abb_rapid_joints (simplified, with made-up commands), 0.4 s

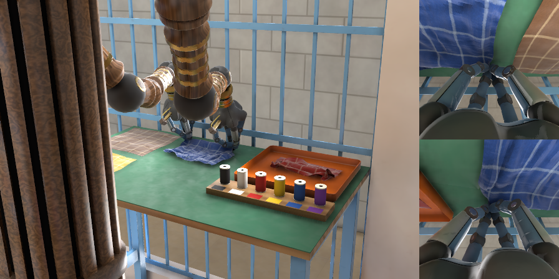R joints -31 33 11 59 -14 -70 -23, 813 56 20, 37 1 -93, 64 72 26, 0, tips 0 -9 181, 15 -2 174, 6 9 181, -6 2 182. L joints -35 34 61 74 -20 -71 -68, 818 263 20, 37 0 -93, -66 70 -27, 0, tips 0 11 181, 13 0 181, 0 -3 180, -11 3 183. Torso joints 515. Base. Camera -643 -750 618, 80 50 -33, 52 -85 -2
T_ROB_R: MoveAbsJ [-31.0,32.9,10.7,58.6,-13.9,-70.4,-22.8], v10, fine, tool0;
T_ROB_R: g_MoveTo 0.0;
T_ROB_R: Set_thumb [0.0,-8.7,181.2];
T_ROB_R: Set_index [14.6,-1.9,173.8];
T_ROB_R: Set_middle [5.7,9.1,180.9];
T_ROB_R: Set_ring [-6.2,2.0,181.9];
T_ROB_L: MoveAbsJ [-34.7,33.7,61.3,73.9,-20.4,-70.9,-68.4], v10, fine, tool0;
T_ROB_L: g_MoveTo 0.0;
T_ROB_L: Set_thumb [0.0,11.4,181.2];
T_ROB_L: Set_index [13.3,0.0,180.7];
T_ROB_L: Set_middle [0.5,-2.8,180.4];
T_ROB_L: Set_ring [-10.5,3.2,182.8];
Set_torso [514.8];
Set_base [0.0,0.0,0.0];

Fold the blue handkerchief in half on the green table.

T_ROB_R: MoveAbsJ [-30.8,33.2,10.6,56.9,-14.0,-69.0,-22.6], v30, fine, tool0;
T_ROB_R: Set_thumb [0.0,22.1,160.3];
T_ROB_R: Set_index [-9.4,-0.2,156.9];
T_ROB_R: Set_middle [0.2,-32.0,149.6];
T_ROB_R: Set_ring [37.6,0.1,149.9];
T_ROB_L: MoveAbsJ [-34.7,34.1,62.3,72.6,-20.9,-69.4,-68.9], v30, fine, tool0;
T_ROB_L: Set_thumb [0.0,-18.9,160.4];
T_ROB_L: Set_index [-27.5,0.3,149.9];
T_ROB_L: Set_middle [0.0,37.0,150.5];
T_ROB_L: Set_ring [32.7,-0.1,149.8];
